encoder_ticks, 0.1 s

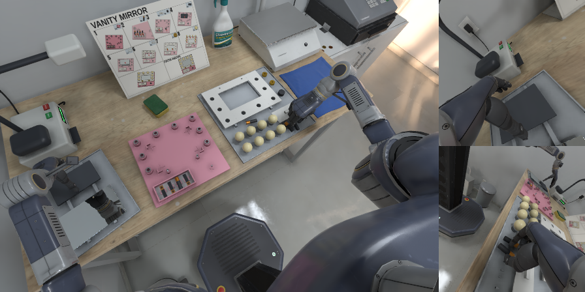R joints 81 54 -72 70 86 -100 -101, 382 -409 910, 0 0 -100, 4 100 0, 9, tips 15 30 124, 15 64 126, 6 44 74, -10 40 66, -21 39 59. L joints 64 50 -60 74 40 -64 5, 572 436 941, 0 -1 -100, -98 -18 0, 96, tips 15 12 123, 21 -106 124, 4 -106 125, -13 -107 122, -28 -104 102. Torso joints 657. Base. Camera 153 118 1611, 37 -24 -90, -49 -87 3
2968,2659,1228,2845,3032,906,895,9,15,30,124,15,64,126,6,44,74,-10,40,66,-21,39,59,2774,2618,1360,2893,2501,1320,2110,96,15,12,123,21,-106,124,4,-106,125,-13,-107,122,-28,-104,102,657,0,0,2048

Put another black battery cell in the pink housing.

2993,2643,1228,2863,3021,918,921,10,15,30,124,15,65,126,6,44,74,-10,40,65,-21,39,60,2774,2618,1360,2892,2502,1320,2110,96,15,12,123,21,-106,124,4,-106,125,-13,-107,122,-28,-104,102,657,0,0,2048
